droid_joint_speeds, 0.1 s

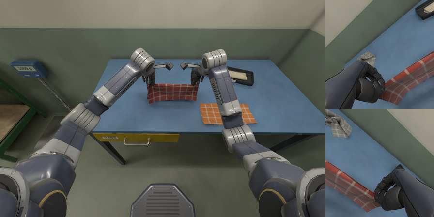R joints 15 53 -29 78 16 -88 17, 641 -171 1008, 1 0 -100, 100 0 1, 0, tips 16 43 123, 21 56 125, 4 55 125, -13 51 122, -28 53 110. L joints 12 66 -57 73 28 -84 43, 639 58 1006, 1 0 -100, -100 0 -1, 0, tips 16 -44 122, 21 -58 125, 4 -56 124, -13 -53 122, -27 -56 109. Torso joints 609. Base. Head 0 52. Camera 111 0 1463, 61 0 -79, 0 -100 0

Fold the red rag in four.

[0.15, -0.46, -0.09, 0.58, -0.20, 0.09, 0.03, 1.00, 0.000, 0.000, 0.000, 0.000, 0.000, 0.000, 0.000, 0.000, 0.000, 0.000, 0.000, 0.000, 0.000, 0.000, 0.000, 0.23, -0.35, -0.18, 0.59, -0.32, -0.04, 0.21, 1.00, 0.000, 0.000, 0.000, 0.000, 0.000, 0.000, 0.000, 0.000, 0.000, 0.000, 0.000, 0.000, 0.000, 0.000, 0.000, 0.000, 0.000, 0.000, 0.00, 0.00, 0.00]
